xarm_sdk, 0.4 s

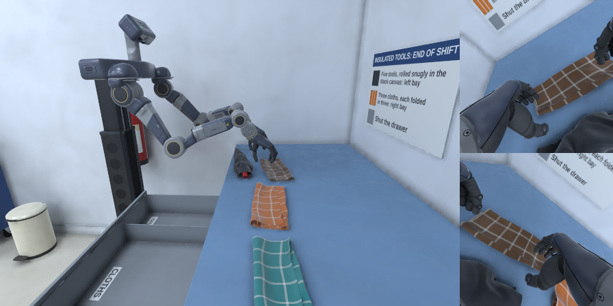R 655 -118 907, -2 12 -99, 99 15 0, 52, tips 15 16 125, 21 80 125, 4 84 125, -13 81 122, -27 83 109. L 631 70 909, 1 -12 -99, -99 -15 0, 56, tips 15 -10 125, 21 -80 125, 4 -81 125, -13 -81 122, -27 -83 109. Base. Camera 631 -1213 1282, -12 95 -30, 99 11 -4
right.set_servo_cartesian([654.6, -118.5, 907.2, -179.9, -7.0, 98.9])
right.set_gripper_position(457)
right.move_thumb(15.0, 15.5, 124.5)
right.move_index(21.2, 79.9, 125.2)
right.move_middle(4.1, 84.4, 125.4)
right.move_ring(-12.6, 80.8, 121.7)
right.move_little(-27.2, 82.8, 109.4)
left.set_servo_cartesian([630.7, 70.2, 908.9, 179.7, -7.1, -81.1])
left.set_gripper_position(495)
left.move_thumb(15.0, -9.8, 124.6)
left.move_index(21.0, -80.5, 125.5)
left.move_middle(3.7, -80.9, 125.4)
left.move_ring(-12.7, -81.2, 121.6)
left.move_little(-27.2, -82.8, 109.4)
base.move(0.0, 0.0, 0.0)

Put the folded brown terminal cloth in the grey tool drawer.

right.set_servo_cartesian([686.8, -131.2, 889.1, -180.1, -7.0, 98.7])
right.set_gripper_position(383)
right.move_thumb(15.5, 21.3, 123.9)
right.move_index(21.2, 75.4, 124.7)
right.move_middle(4.1, 80.0, 124.5)
right.move_ring(-12.6, 79.0, 121.7)
right.move_little(-27.3, 80.1, 109.4)
left.set_servo_cartesian([655.7, 57.9, 889.1, 180.0, -7.1, -81.0])
left.set_gripper_position(416)
left.move_thumb(15.0, -15.1, 124.6)
left.move_index(21.0, -76.9, 125.5)
left.move_middle(3.7, -77.8, 125.4)
left.move_ring(-12.7, -77.6, 121.6)
left.move_little(-27.2, -80.3, 109.4)
base.move(-0.1, -0.1, 0.0)
